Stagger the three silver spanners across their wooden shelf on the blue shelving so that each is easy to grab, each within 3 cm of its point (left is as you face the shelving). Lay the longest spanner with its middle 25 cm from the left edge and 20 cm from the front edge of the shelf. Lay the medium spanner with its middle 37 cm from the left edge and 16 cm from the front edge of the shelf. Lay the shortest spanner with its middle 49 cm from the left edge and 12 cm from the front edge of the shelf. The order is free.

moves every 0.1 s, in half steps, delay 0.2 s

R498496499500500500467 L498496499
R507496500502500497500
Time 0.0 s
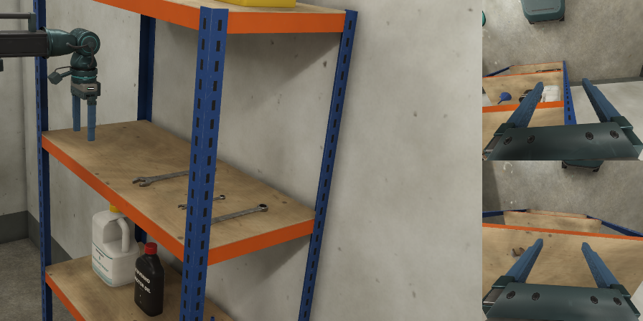C520 R406621617499600500438499579080e385558602 L325621662500600500438500578080e305558647

R522496500506500492500
R539494500510500485500
R555492501515500479500
R568486503520500475500
R575482503522500471500
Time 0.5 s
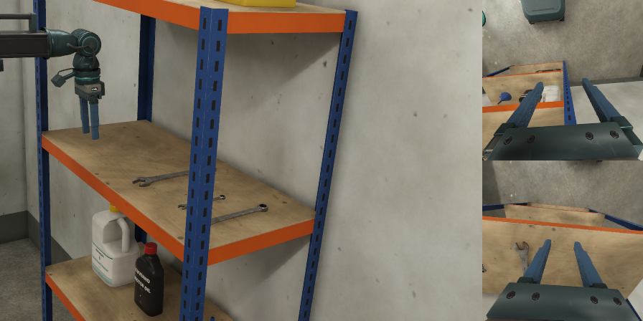C520 R414620618509599507438500579047e387558599 L325621662500600500438500578080e305558647

R577476504522500471500
R577472504522500471500
R577466504522500471500
R577460504523500470500
R577456504523500470500
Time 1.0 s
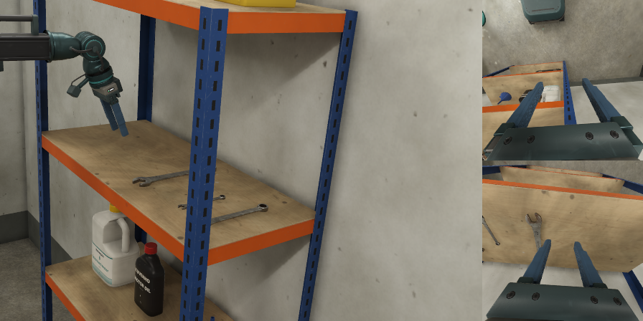C520 R434615619533591526439500579047e392558590 L325621662500600500438500578080e305558647

R577452504524500472500
R577448504522500471500
R578444502522500471500
R571442502521500473500
R567444502520500475500
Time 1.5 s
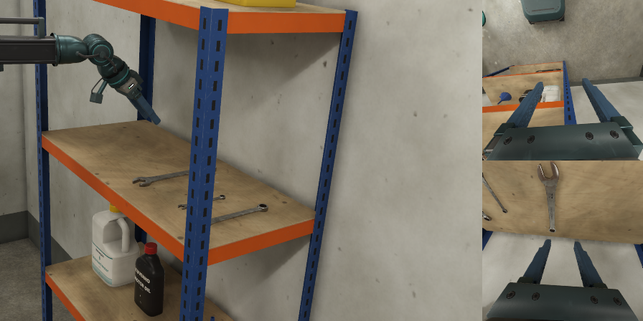C520 R455604620554572542439500579047e398558583 L325621662500600500438500578080e305558647

R554450503516500480500
R539460503513500485500
R522472500507500490500
R507486500503500495500
R498492499
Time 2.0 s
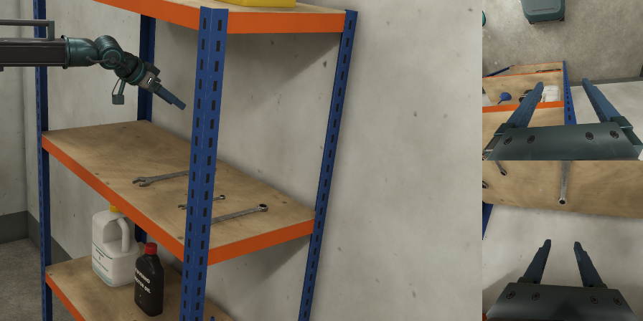C520 R468594621565556551439500579047e404558579 L325621662500600500438500578080e305558647

hold
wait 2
L498498499
R498504499e501508503 L498504499e500508500
R498514499e502518501 L498516499e500518500
R498528499e502532501 L498528499e500532500
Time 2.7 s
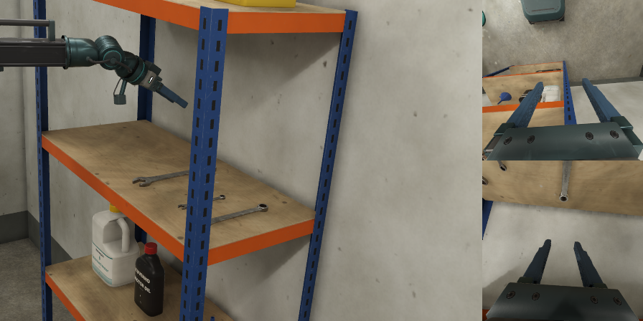C520 R469593621566556551439500579047e404558578 L325621662500600500438500578080e305558647

R498538499e501540503 L498540499e500540500
R498548499e502546504 L498550499e500546500
R496554499e504546505 L497556498e500546500
R496552499e504546505 L497556498e500546500
R498550499e503546502 L498556499e502546501
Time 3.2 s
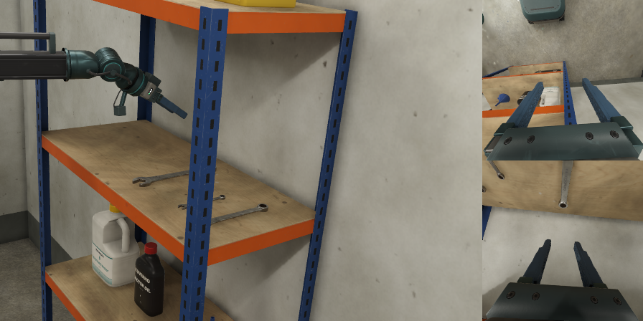C520 R469603621565557550439500579047e405569579 L325630662500600500438500578080e305569647

R498548499e503546502 L498556499e502546501
R498548499e503546502 L498558499e502546501
R498546499e502546501 L497556501e502546501
R498548499e502546501 L497556501e502546501
R498546499e502544501 L498554499e502544501
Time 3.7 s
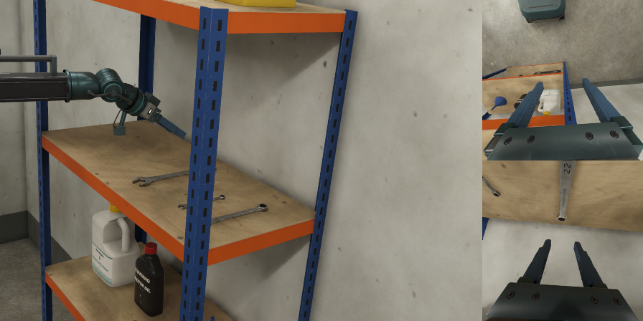C520 R469618621565557550439500579047e405581579 L325644662500600500438500578080e305581647

R497548498e502546501 L498556499e500546500
R497548498e502546501 L498556499e500546500
R498544499e502546501 L498554499e500546500
R498544499e502546501 L498552499e500546500
R498538499e498546499 L498546499e500546500
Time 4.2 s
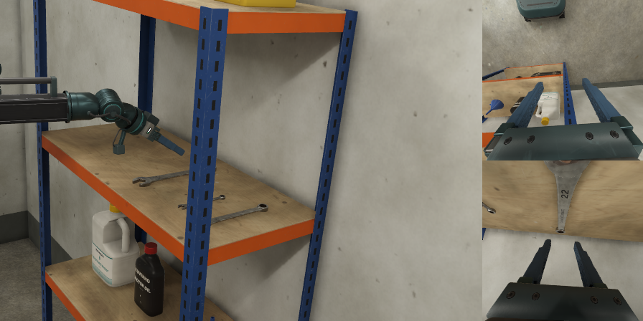C520 R468629621565557550439500579047e405594579 L325655662500600500438500578080e305594647

R498528499e498538499 L498534499e500538500
R497512501e499520502 L498516499e500520500
hold
hold
hold
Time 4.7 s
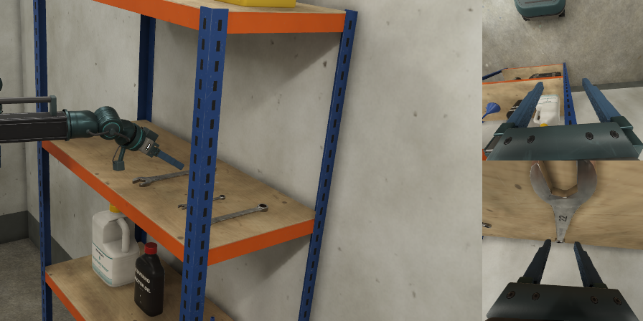C520 R469637621566556551439500579047e404601579 L325664662500600500438500578080e305601647

hold
R498506499498500503500
R499516497494500508500
R498526499489500512500
R498532499487500515500
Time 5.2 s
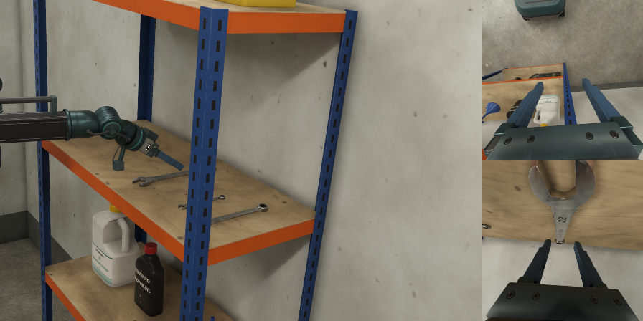C520 R469638621564559550439500579047e406601579 L325664662500600500438500578080e305601647

R500528500487500515500
R501522498489500512500
R498514499493500510500
R498512499
R498514499494500505500
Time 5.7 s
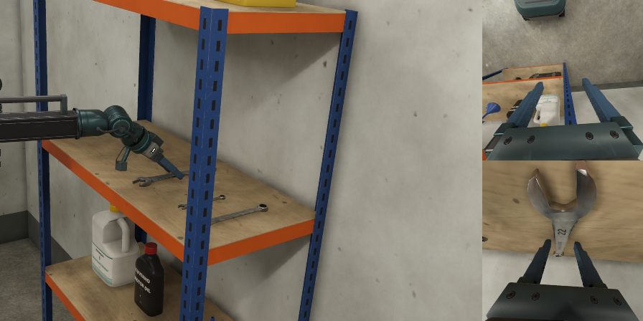C520 R469644621557569545439499579047e411601583 L325664662500600500438500578080e305601647

L502502501
hold
hold
R498514499495500504460
R498514499495500504460
R498514499495500504460
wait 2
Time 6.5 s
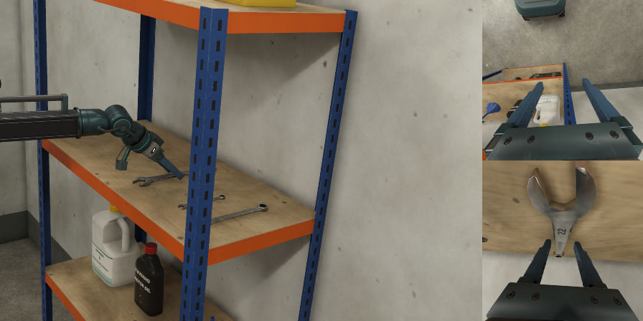C520 R469644621557569545439499579047e411601583 L325664662500600500438500578080e305601647

R498514499495500504460
R500514500495500504471
R503514499
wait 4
R503502499498500499500
R503490499505500493500
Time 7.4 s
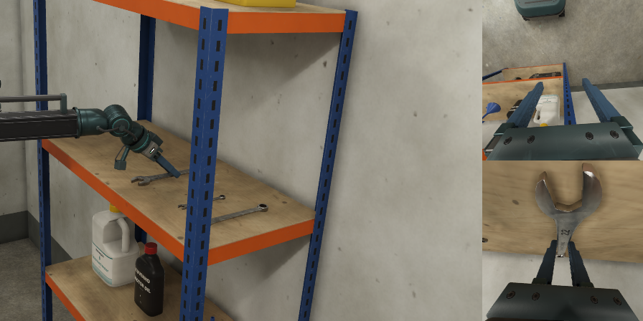C520 R468644621557569544439499579022e411601583 L325664662500600500438500578080e305601647

R501472498510500485500
R500450500516500477500
R493438500520500475500
R490438500519500476500
R488450507515500481500
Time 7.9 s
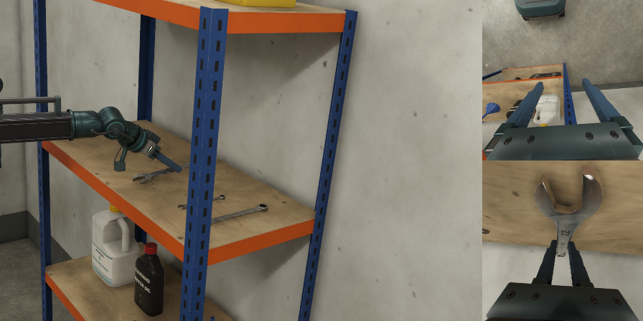C520 R469637621565556550439500579022e404601579 L325664662500600500438500578080e305601647

R487462513510500485500
R489478509
hold
R498494499
hold
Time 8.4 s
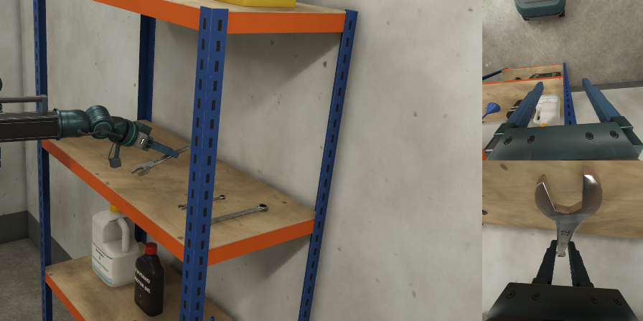C520 R467630623571545554439500579022e399601578 L325664662500600500438500578080e305601647

hold
hold
R497494498
R495494497
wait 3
R485494514
R473494532
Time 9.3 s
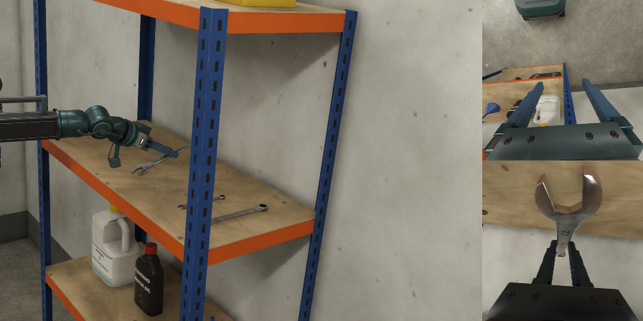C520 R466630623571545554439500579022e399601578 L325664662500600500438500578080e305601647

R457494553501500498500
R449494564
R442494574501498498500
R438494581
R435494584
